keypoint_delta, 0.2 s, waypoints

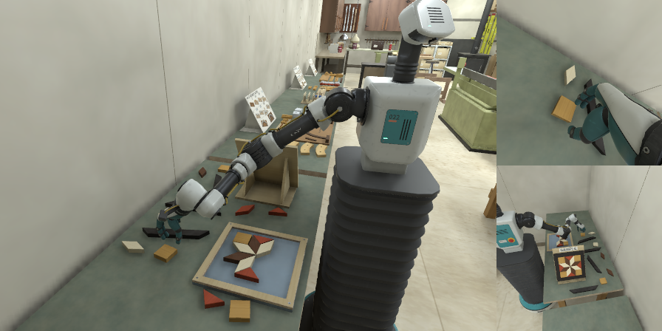R -254 662 802, 4 100 -2, -85 4 53, 46, tips 15 16 124, 24 77 126, 7 77 126, -10 40 66, -21 39 60. Base. Camera 745, 1 43 90, 100 -1 0

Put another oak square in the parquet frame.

R477506501489503510492498498i500500500r500500500l500500500 B500500500
